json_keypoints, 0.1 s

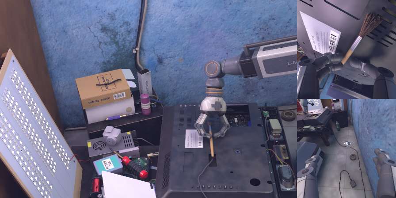R 559 -2 136, -12 85 -52, 99 9 -7, 126, tips 0 -75 146, 12 74 147, -12 74 147. L 41 594 95, -57 7 -82, 28 -92 -28, 13, tips 0 16 129, 12 -15 131, -12 -14 131. Camera -1136 638 1126, 80 11 -58, 8 -99 -8
{"right": {"points": [573.0, -104.2, 197.9, 486.4, -9.4, 141.0, 631.5, 4.5, 130.8], "thumb": [0.0, -74.9, 145.6], "index": [11.5, 73.6, 146.7], "middle": [-11.5, 73.6, 146.7]}, "left": {"points": [109.6, 585.5, 193.1, 45.7, 579.2, 90.3, 36.5, 609.7, 99.6], "thumb": [0.0, 15.9, 129.4], "index": [11.5, -14.7, 130.6], "middle": [-11.5, -14.0, 131.1]}}

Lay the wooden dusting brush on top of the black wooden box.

{"right": {"points": [573.1, -103.9, 198.0, 486.5, -9.1, 141.0, 631.6, 4.8, 130.9]}, "left": {"points": [109.3, 586.0, 189.8, 43.7, 584.9, 88.6, 37.0, 606.8, 95.5], "thumb": [0.0, 11.8, 129.8], "index": [11.5, -9.7, 130.6], "middle": [-11.5, -8.1, 130.1]}}
